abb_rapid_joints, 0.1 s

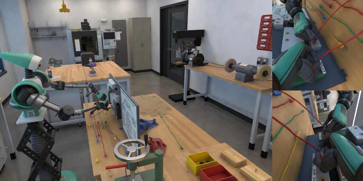R joints 51 6 -61 55 95 -23 -96, 613 128 83, 65 30 -70, -6 94 34, 0, tips 19 39 104, 20 51 106, 7 45 63, -11 43 55, -22 42 51. L joints 46 50 -49 79 96 -43 -100, 612 250 118, 68 3 -73, -3 100 1, 0, tips 17 -38 107, 19 -50 109, 6 -45 63, -10 -43 56, -22 -42 51. Torso joints 382. Base. Camera 374 -1691 854, 27 91 -31, 96 -29 -4
T_ROB_R: MoveAbsJ [51.1,6.1,-61.2,54.8,94.6,-22.6,-95.7], vmax, fine, tool0;
T_ROB_R: g_MoveTo 0.0;
T_ROB_R: Set_thumb [19.1,39.2,104.0];
T_ROB_R: Set_index [19.7,51.4,105.8];
T_ROB_R: Set_middle [6.8,45.3,62.7];
T_ROB_R: Set_ring [-10.5,43.3,55.5];
T_ROB_R: Set_little [-22.3,42.0,50.5];
T_ROB_L: MoveAbsJ [45.9,50.0,-48.9,78.7,95.6,-42.5,-99.9], vmax, fine, tool0;
T_ROB_L: g_MoveTo 0.0;
T_ROB_L: Set_thumb [17.4,-38.1,106.8];
T_ROB_L: Set_index [19.4,-50.0,108.5];
T_ROB_L: Set_middle [6.5,-45.2,62.8];
T_ROB_L: Set_ring [-9.7,-43.0,55.9];
T_ROB_L: Set_little [-21.7,-42.3,50.6];
Set_torso [382.5];
Set_base [0.0,0.0,0.0];

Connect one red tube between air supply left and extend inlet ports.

T_ROB_R: MoveAbsJ [52.2,2.5,-57.4,47.5,98.4,-24.8,-103.7], vmax, fine, tool0;
T_ROB_R: g_MoveTo 0.4;
T_ROB_R: Set_thumb [20.1,57.1,94.9];
T_ROB_R: Set_index [22.3,35.6,96.3];
T_ROB_R: Set_ring [-10.8,43.5,55.1];
T_ROB_R: Set_little [-21.9,42.0,50.5];
T_ROB_L: MoveAbsJ [46.1,49.4,-48.9,77.5,95.9,-43.0,-100.6], vmax, fine, tool0;
T_ROB_L: Set_thumb [20.3,-57.0,93.9];
T_ROB_L: Set_index [23.4,-32.1,93.5];
T_ROB_L: Set_middle [6.4,-45.2,62.7];
T_ROB_L: Set_ring [-9.8,-43.1,55.8];
T_ROB_L: Set_little [-22.2,-42.5,50.3];
Set_base [0.2,0.0,0.0];
